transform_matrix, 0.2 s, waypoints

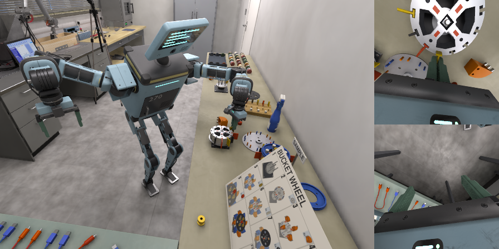R 274 -577 240, 0 0 -100, 0 100 0, 110. L 565 179 89, 1 0 -100, -96 29 -1, 3. Base. Camera 1066 -606 708, -62 54 -57, 64 77 3
right matrix: -1.000 0.000 0.002 0.274 0.000 1.000 -0.001 -0.577 -0.002 -0.001 -1.000 0.240; gripper: 0.110
left matrix: -0.285 -0.958 0.006 0.565 -0.958 0.285 -0.002 0.179 0.000 -0.007 -1.000 0.089; gripper: 0.003
base: 0.000 0.000 0.000

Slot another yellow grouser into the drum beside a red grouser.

left matrix: -0.285 -0.958 0.007 0.565 -0.958 0.285 -0.002 0.179 0.000 -0.007 -1.000 0.084; gripper: 0.000
